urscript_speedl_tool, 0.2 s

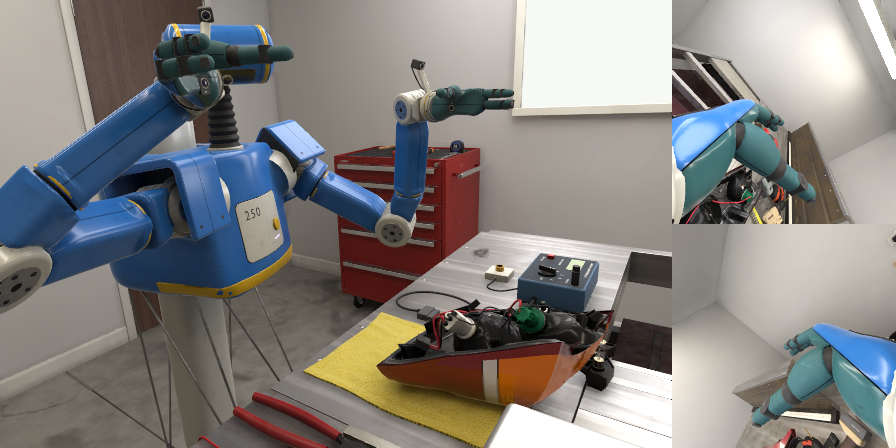R -84 -46 457, 86 -4 -51, -51 2 -86, 96, tips 15 -12 123, 21 106 124, 4 106 125. L 248 11 840, -15 -9 -98, -98 -12 16, 96, tips 15 12 123, 21 -106 124, 4 -106 125. Base. Camera 489, -2 27 96, 100 6 0

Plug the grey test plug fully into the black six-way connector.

speedl(in_tool([0.001, -0.003, -0.001, 0.00, 0.00, 0.00]), a=5) # right
rq_move(0) # right
set_thumb([0.000, 0.000, 0.000]) # right
set_index([0.000, 0.000, 0.000]) # right
set_middle([0.000, 0.000, 0.000]) # right
speedl(in_tool([0.001, 0.000, -0.003, 0.00, 0.00, 0.00]), a=5) # left
rq_move(0) # left
set_thumb([0.000, 0.000, 0.000]) # left
set_index([0.000, 0.000, 0.000]) # left
set_middle([0.000, 0.000, 0.000]) # left
set_base([0.004, -0.002, 0.00])
